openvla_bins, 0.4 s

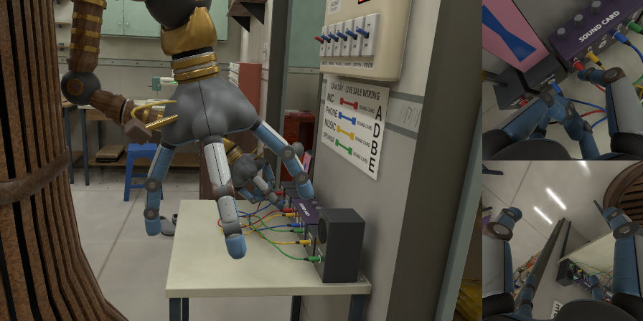R -16 64 523, 21 94 28, -10 -27 96, 195, tips 0 -110 179, 109 0 179, 0 109 179, -109 0 179. L 105 129 1162, 66 75 6, 10 -1 -100, 50, tips 0 54 181, -27 0 110, 0 -16 174, 15 0 139. Base. Camera 1248, 4 -96 -26

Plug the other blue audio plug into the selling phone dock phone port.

128 128 128 128 128 128 255 128 128 128 128 128 128 128 128 128 128 128 128 128 128 128 128 128 128 20 128 111 128 128 128 128 128 140 121 128 128 128 128 128 128
